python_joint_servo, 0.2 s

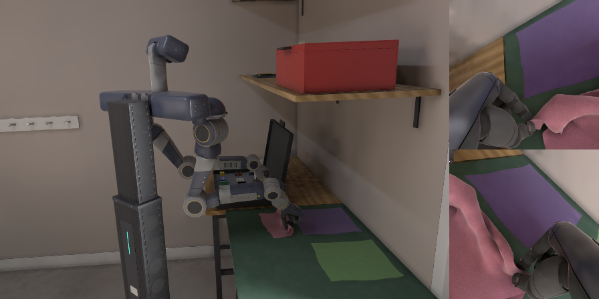R joints 82 -13 -33 106 18 -65 -28, 371 -364 33, 6 14 -99, 92 -40 0, 0, tips 15 35 125, 17 50 125, 6 44 70, -10 41 62, -21 40 56. L joints -39 44 -9 45 3 -50 15, 514 -223 54, -5 -9 -99, -83 56 0, 0, tips 15 -38 125, 17 -53 126, 6 -44 66, -10 -42 57, -22 -41 52. Torso joints 659. Base. Camera -807 -1072 721, 72 65 -25, 66 -75 -4
right.servo_j([1.424, -0.221, -0.572, 1.843, 0.309, -1.139, -0.488])
right.gripper.move(0.000)
right.move_thumb(0.015, 0.035, 0.125)
right.move_index(0.017, 0.050, 0.125)
right.move_middle(0.006, 0.044, 0.070)
right.move_ring(-0.010, 0.041, 0.062)
right.move_little(-0.021, 0.040, 0.056)
left.servo_j([-0.688, 0.761, -0.165, 0.783, 0.057, -0.880, 0.260])
left.gripper.move(0.000)
left.move_thumb(0.015, -0.038, 0.125)
left.move_index(0.017, -0.053, 0.126)
left.move_middle(0.006, -0.044, 0.066)
left.move_ring(-0.010, -0.042, 0.057)
left.move_little(-0.022, -0.041, 0.052)
torso.move(0.659)
base.move(0.000, 0.000, 0.000)

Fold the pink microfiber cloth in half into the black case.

right.servo_j([1.423, -0.219, -0.573, 1.845, 0.308, -1.142, -0.485])
right.gripper.move(0.016)
right.move_thumb(0.015, 0.025, 0.125)
right.move_index(0.015, 0.069, 0.125)
right.move_middle(0.006, 0.044, 0.073)
right.move_ring(-0.010, 0.039, 0.065)
right.move_little(-0.021, 0.040, 0.058)
left.servo_j([-0.687, 0.762, -0.165, 0.785, 0.058, -0.884, 0.260])
left.gripper.move(0.015)
left.move_thumb(0.015, -0.024, 0.125)
left.move_index(0.015, -0.069, 0.126)
left.move_middle(0.006, -0.044, 0.072)
left.move_ring(-0.010, -0.041, 0.062)
left.move_little(-0.021, -0.039, 0.059)
